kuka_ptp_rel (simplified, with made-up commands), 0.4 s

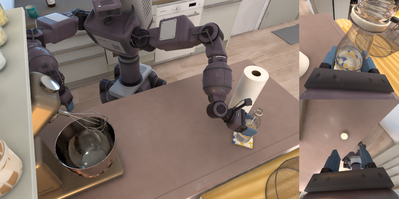R joints 126 26 -80 63 -78 92 -124, 734 102 1041, -1 -1 -100, 15 -99 1, 55. L joints 68 120 -83 87 -136 70 -61, 432 890 1023, -20 92 -35, 98 22 1, 61. Torso joints 133. Camera 1096 735 1783, -59 -31 -75, -46 89 0

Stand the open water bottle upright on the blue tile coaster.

R: PTP_REL {A1 -0.06, A2 0.41, A3 0.06, A4 0.63, A5 0.02, A6 -0.10, A7 0.22}
L: PTP_REL {A1 0.04, A2 0.32, A3 0.07, A4 0.52, A5 -0.09, A6 0.25, A7 0.13}
L: GRIP(92.1)
